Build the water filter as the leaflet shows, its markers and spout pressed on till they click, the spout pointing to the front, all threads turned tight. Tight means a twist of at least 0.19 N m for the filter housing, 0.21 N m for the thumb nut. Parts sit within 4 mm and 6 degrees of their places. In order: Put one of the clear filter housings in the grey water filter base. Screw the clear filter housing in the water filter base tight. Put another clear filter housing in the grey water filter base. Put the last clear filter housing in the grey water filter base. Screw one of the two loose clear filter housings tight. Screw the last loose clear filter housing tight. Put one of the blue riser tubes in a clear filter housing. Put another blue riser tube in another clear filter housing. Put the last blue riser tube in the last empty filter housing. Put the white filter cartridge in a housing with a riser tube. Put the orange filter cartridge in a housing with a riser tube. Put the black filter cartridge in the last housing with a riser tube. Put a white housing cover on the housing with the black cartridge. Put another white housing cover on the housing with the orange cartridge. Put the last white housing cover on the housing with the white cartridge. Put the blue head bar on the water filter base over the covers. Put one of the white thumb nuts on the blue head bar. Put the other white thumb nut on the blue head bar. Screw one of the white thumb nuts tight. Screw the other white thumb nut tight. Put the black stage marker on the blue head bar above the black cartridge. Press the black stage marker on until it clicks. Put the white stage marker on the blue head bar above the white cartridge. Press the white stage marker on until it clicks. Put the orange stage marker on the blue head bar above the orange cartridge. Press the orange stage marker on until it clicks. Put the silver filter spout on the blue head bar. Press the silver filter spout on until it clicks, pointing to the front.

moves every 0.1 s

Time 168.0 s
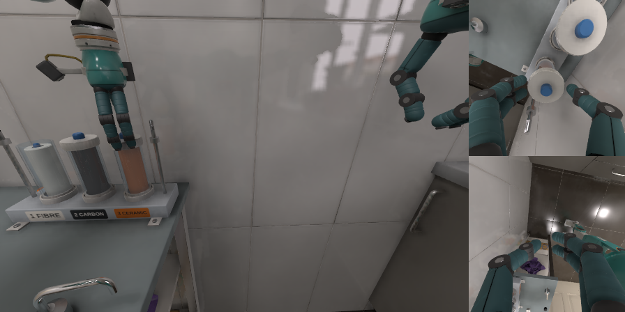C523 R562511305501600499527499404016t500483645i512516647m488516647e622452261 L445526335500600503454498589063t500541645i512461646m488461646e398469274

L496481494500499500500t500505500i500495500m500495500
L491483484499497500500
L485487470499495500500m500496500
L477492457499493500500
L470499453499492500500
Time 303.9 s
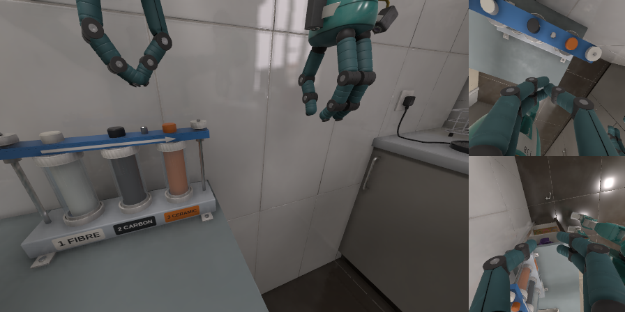C523 R535511320502600499525498403031t500475646i512523647m488523646e598464283 L469499312501600499577500564000t500504645i512495646m488495646e405455276

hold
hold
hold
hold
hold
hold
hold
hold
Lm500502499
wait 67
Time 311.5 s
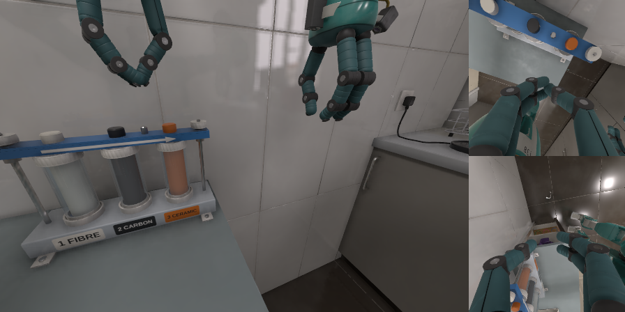C523 R535511320502600499525498403031t500475646i512523647m488523646e598464283 L469499312501600499577500564000t500504645i512495646m488496646e405455276

R507496493t500496500i500504500m500504500 L493499496
R516490485t500492500i500509500m500509500 L484498490t500503500i500497500m500498500
R526482475 L472497483t500511501i500490500m500490500
R534478467 L462497478t500517501i500485500m500485500
R537476464 L457496475
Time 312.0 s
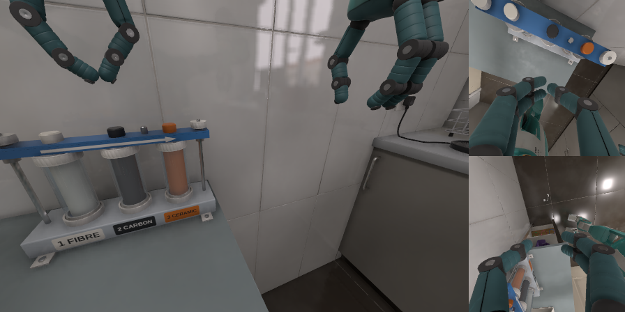C523 R545504311501600500525499403046t500468646i512531647m488531647e609460275 L458498306501600499577500564006t500512645i512489646m488489646e394454269

R536477465 L455496475500500501500
R529482472 L456496476
R519488482 L460497477
R509494492 L470498483
R503498498 L480498489
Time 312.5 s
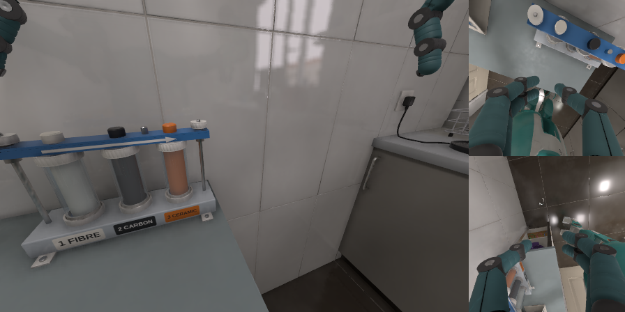C523 R558496299501600499525499403048t500467646i512532647m488532647e621455262 L437496294501600499577500564023t500521646i512480646m488481646e377453251

L491499495
L497500499
R500500500
hold
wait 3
R500499500
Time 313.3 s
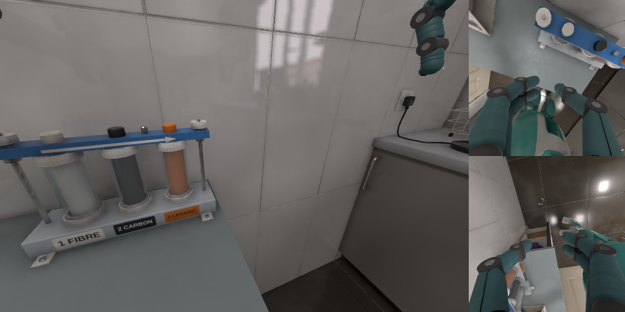C523 R558496298501600499525498403048t500467646i512532647m488532647e621455262 L434496292500600499577500564023t500521646i512480646m488480646e376453248

hold
hold
hold
B500499501
B499497503
B497495507
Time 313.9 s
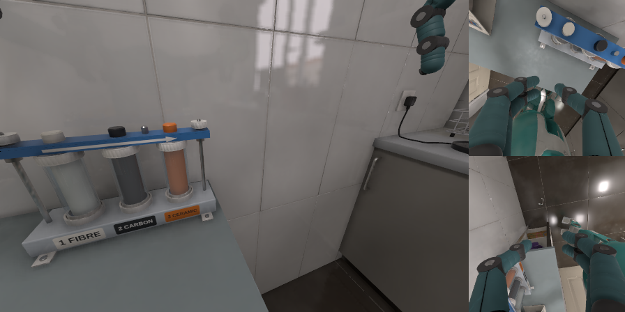C523 R558496298502600499525498403048t500467646i512532647m488532647e621455262 L434496292500600499577500564023t500521646i512480646m488480646e376453249

B495492511
B494488514
B493485518
B492482521
B491480525
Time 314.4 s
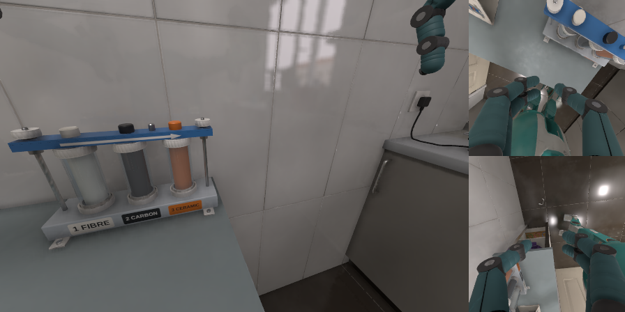C523 R558496298502600499525498403048t500467646i512532647m488532647e620455262 L434496292501600499577500564023t500521646i512480646m488480646e375453250

B490477528
B488475531
B487472534
B486470536
B486468538
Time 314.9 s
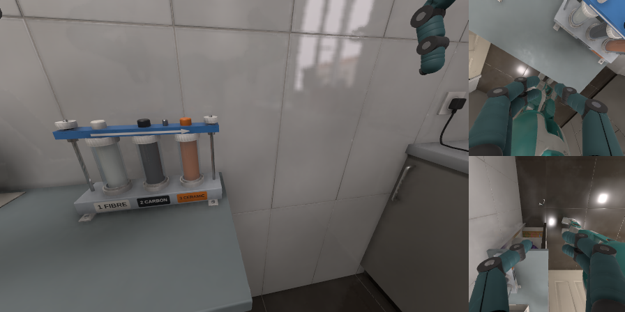C523 R558496298502600499525498403048t500467646i512532647m488532647e620455261 L434496292501600499577500564023t500521646i512480646m488480646e375453251

B485467541
B485465543
B484463545
B483462546
B482461547
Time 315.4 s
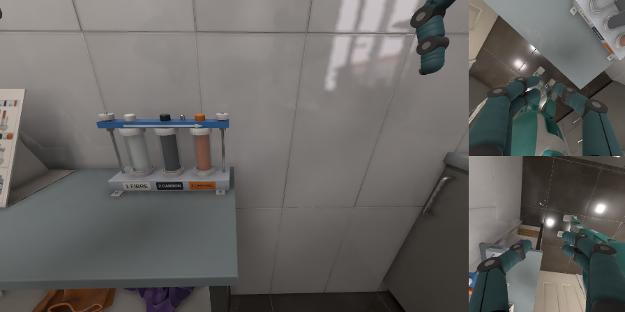C523 R558496298502600499525498403048t500467646i512532647m488532647e620455261 L434496292500600499577500564023t500521646i512480646m488480646e374453251

B483461548
B483460549
L501500501 B482460548
B482460549
B482459549
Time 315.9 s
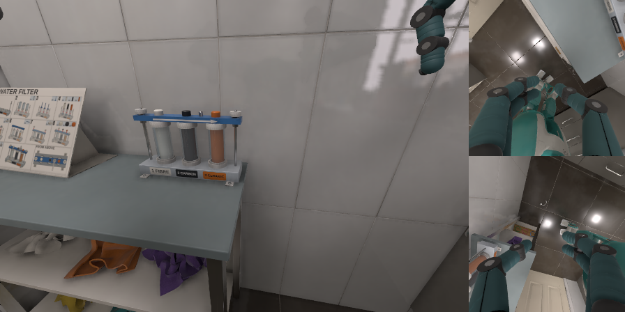C523 R558496298502600499525498403048t500467646i512532647m488532647e620455261 L434496292501600499577500564023t500521646i512480646m488480646e374453252

B482460549
B483461547
B483461547
B484462546
B484464544
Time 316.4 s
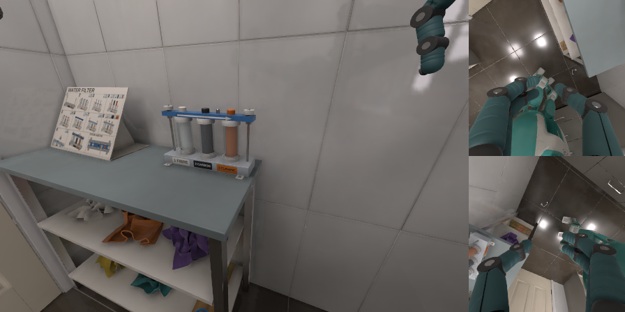C523 R558496298502600499525498403048t500467646i512532647m488532647e620455261 L434496292500600499577500564023t500521646i512480646m488480646e375453252

B484466542
B485468539
B486469538
B487471535
B488474532
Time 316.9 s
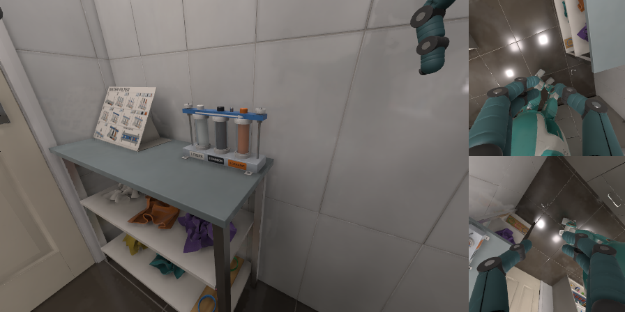C523 R558496298501600499525498403048t500467646i512532647m488532647e620455262 L434496292500600499577500564023t500521646i512480646m488480646e375453251

B489476529
B490478527
B491481523
B493484520
B494487516
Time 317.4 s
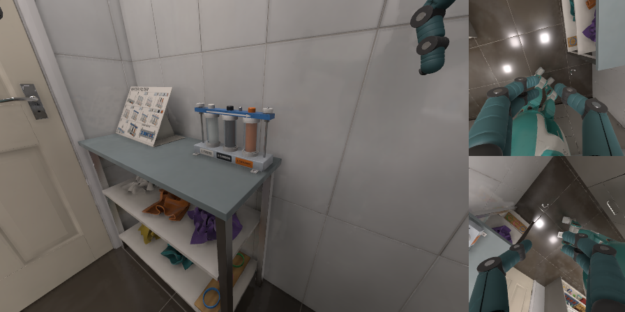C523 R558496298501600499525499403048t500467646i512532647m488532647e620455262 L434496292500600499577500564023t500521646i512480646m488480646e375453250

R499500501 B495490512
B496493509
B498496505
hold
hold
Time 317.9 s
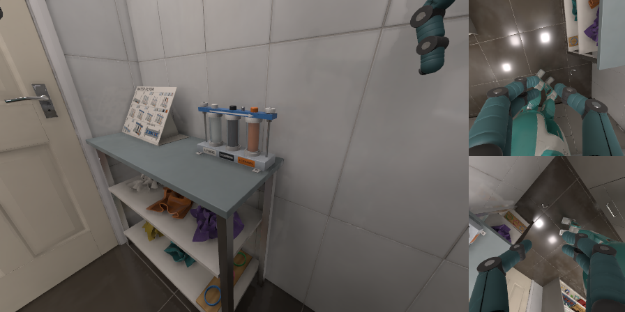C523 R558496298501600499525498403048t500467646i512532647m488532647e621455262 L434496292500600499577500564023t500521646i512480646m488480646e376453248

hold
hold
hold
R500501500
R500504501 L500504501
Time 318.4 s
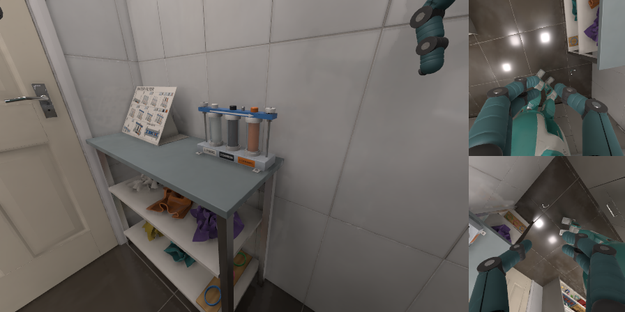C523 R558496298501600499525499403048t500467646i512532647m488532647e621455262 L434496292500600499577500564023t500521646i512480646m488480646e376453249

R500508501499500500500e501510506 L500509501499500500500e498511506
R500512501e502516509 L500512501e497517509
R500516501498500500500e502520511 L500516501498500500500e496521510
R500513501e503520509 L500513501e496520508
R500518499e503524510 L500519500e496525509
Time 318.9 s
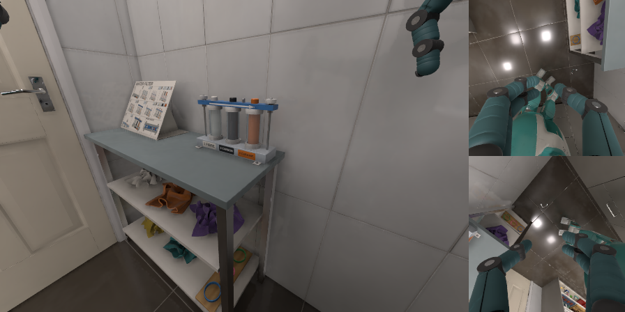C523 R558496299501600497525496403048t500467646i512532647m488532647e622455267 L434497293501600497577502564023t500521646i512480646m488480646e374453253

R500522499e503526510 L500522499e495527509
R500523500e503527510 L500523499e496528508
R500524500e502530510 L500524500e496531508
R500522499e501529509 L500522500e497530508
R500521499e501528508 L500520499e498529507
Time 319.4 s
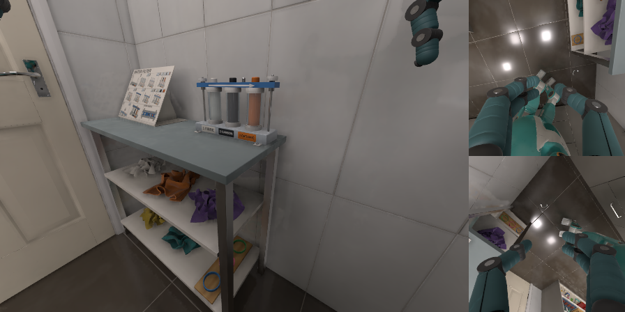C523 R558493301501600497525497403048t500467646i512532647m488532647e624454274 L434493295501600497577501564023t500521646i512480646m488480646e372453259

R500520499e500527507 L500520499e498528506
R500520499e500525506 L500520500e499526505
R500520500e500525506 L500520500e499525505
R500520500e500525506 L500520500e499526505
R500519500e500523505 L500519500e499523504
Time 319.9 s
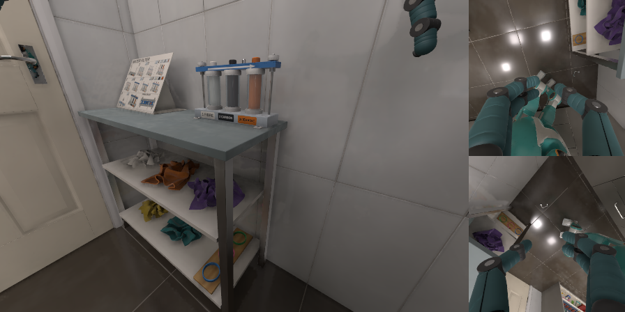C523 R558490302501600497525497403048t500467646i512532647m488532647e624455278 L434491296501600497577501564023t500521646i512480646m488480646e371454264

R500516500e500519504 L500516500500500500500e499520503
R500516500e500518503 L500516499e499519502
R500519500e500521503 L500519499e499522503
R500521500e500523504 L500521500e499523503
R500516500501500500500e500518503 L500516501e500519503
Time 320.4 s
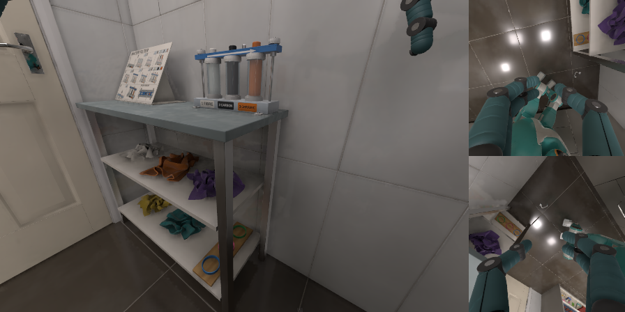C523 R558490304501600497525497403048t500467646i512532647m488532647e624456281 L434490297501600497577501564023t500521646i512480646m488480646e371455267

R500517500e500518503 L500517501e500519503
R500516499e500518503 L500516500e500518502
R500519500e500520503 L500518500501500500500e499521502
R500520500e500521504 L500520500e500522502
R500522500e500523504 L500523500e500523503
